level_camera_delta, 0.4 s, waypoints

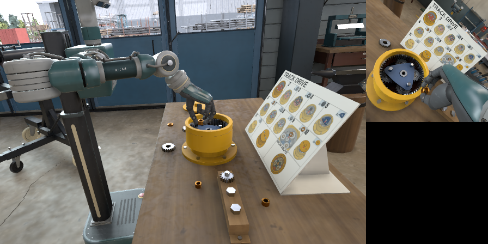R 39 292 674, -1 100 4, 99 0 14, 12, tips 15 35 124, 24 60 125, 6 62 125, -9 41 57, -21 41 52. Base. Camera 453, -2 40 92, 100 6 0

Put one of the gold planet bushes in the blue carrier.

R513512591500490500488t501513496i499494498m500493498r499502499l500500500 B500500500
